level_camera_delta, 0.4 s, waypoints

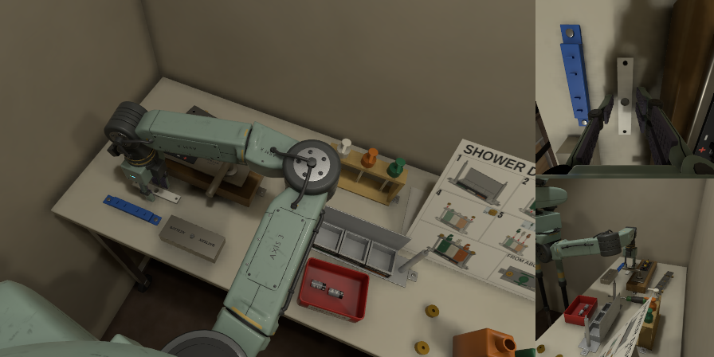R -230 778 432, 0 100 0, 37 0 93, 36. Base. Camera 797, 6 85 52, 100 -7 0

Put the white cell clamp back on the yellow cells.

R500500500500500500464
